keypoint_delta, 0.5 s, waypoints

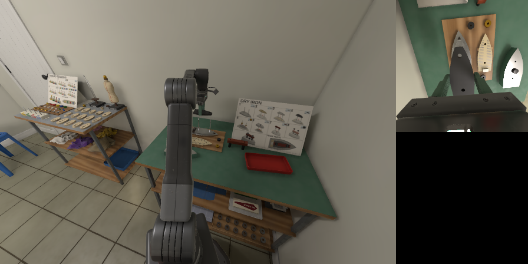R 24 414 788, 0 100 0, -29 0 -96, 57. Camera 603, 0 60 80, 100 0 0

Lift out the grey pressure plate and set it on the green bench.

R327511513497500490503500510
